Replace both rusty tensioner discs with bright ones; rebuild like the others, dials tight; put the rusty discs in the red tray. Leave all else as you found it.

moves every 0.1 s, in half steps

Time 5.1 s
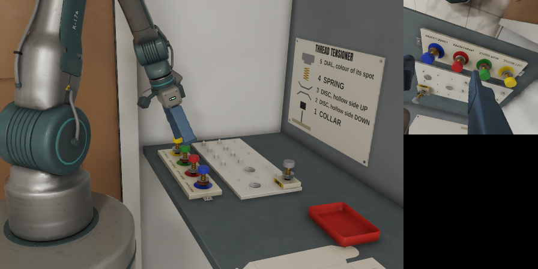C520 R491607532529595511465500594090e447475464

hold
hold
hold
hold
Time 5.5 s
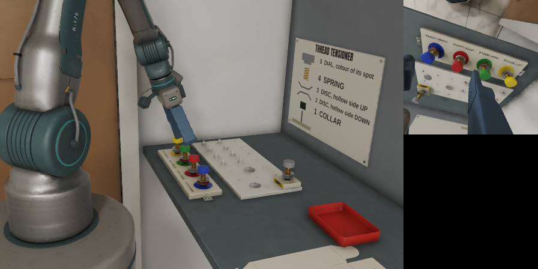C520 R491606532529595511465500594090e447476463

R502498494503512503460
R507498492506526507460
R518500485511550512460
R526502477515572516470
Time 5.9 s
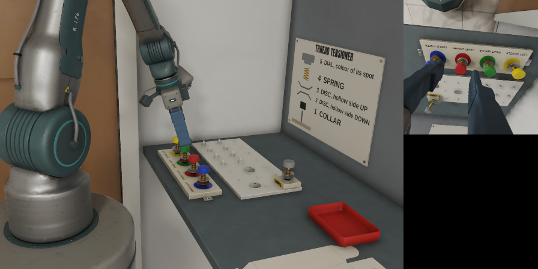C520 R494607529526596509492493599048e448476463

R529504472519586518500
R529506469518590516500
R529506466516592516500
R531506465514594517500
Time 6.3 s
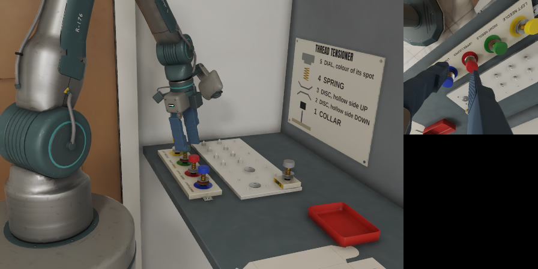C520 R500608523518598507557484580041e453476462

R528506462511596517500
R527506460508596515500
R522506460506594513500
R521508459503594514500
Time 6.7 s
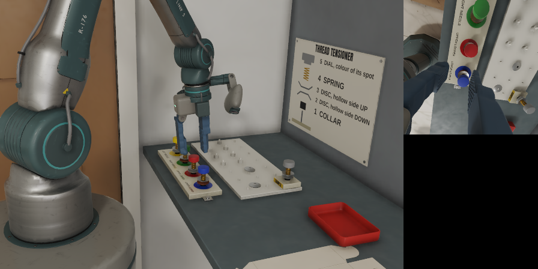C520 R506610515509600503597490521041e458477461

R518510457503594513500
R515510459501592512500
R511510465499578510500
R508512473498560507500
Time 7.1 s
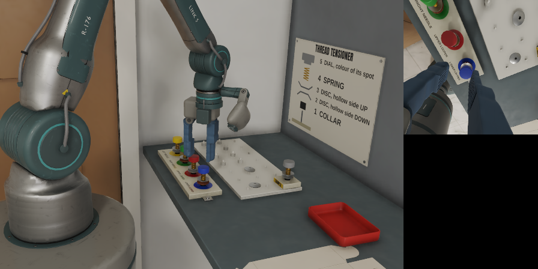C520 R510613507501600501591499460041e463478460

R502514484497536503500
R498510492498516501500
hold
hold
R497498499
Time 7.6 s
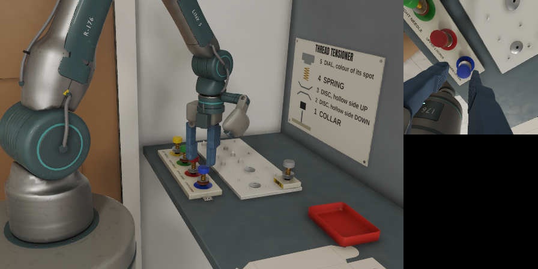C520 R510615505500600500586500449041e465479461

hold
hold
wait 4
R497504499
R497512499
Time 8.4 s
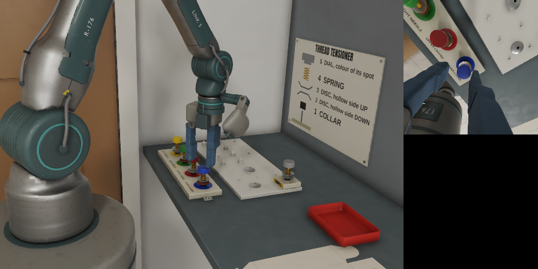C520 R510616505500600500586500449041e465479461

R499520498
R501526497
R499524498
R499516498
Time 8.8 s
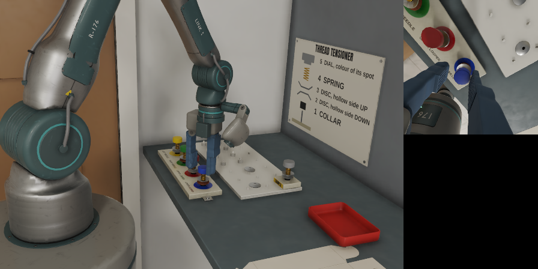C520 R510621505500600500586500449041e468481464

R496506500
R492500502500500500460
hold
hold
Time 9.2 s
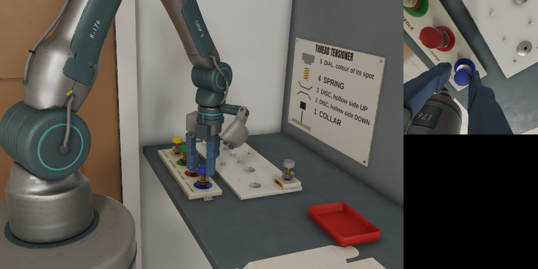C520 R510622505500600500586500449029e468482465

hold
hold
hold
R494496501501494502500
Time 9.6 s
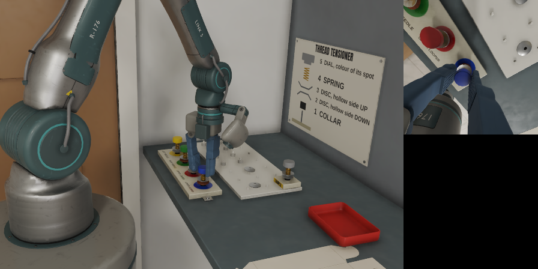C520 R510622505500600500586499449028e468482465

R496496505501470502500
R498496508501438502500
R496496511501410502500
R494496515501390502500
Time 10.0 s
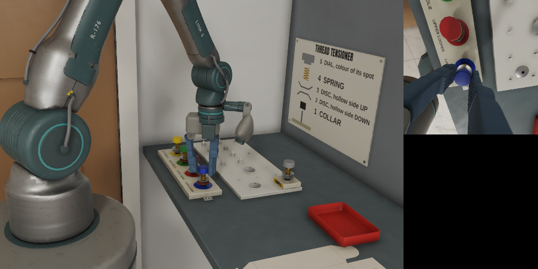C520 R511622507501600499600499498028e468482465

R492496515500382502500
R489496513502382502500
R486496512501382503500
R483496509501382503500
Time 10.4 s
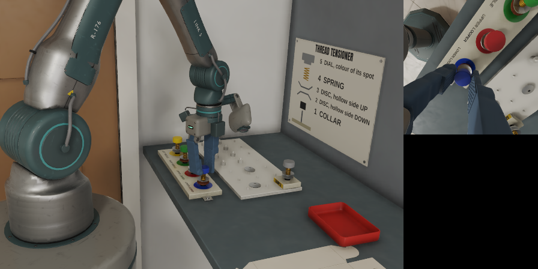C520 R509622510501600500566499576028e468482467

R483496506500382503500
R481496504500380503500
R480496499499380503500
R481496497498382502500
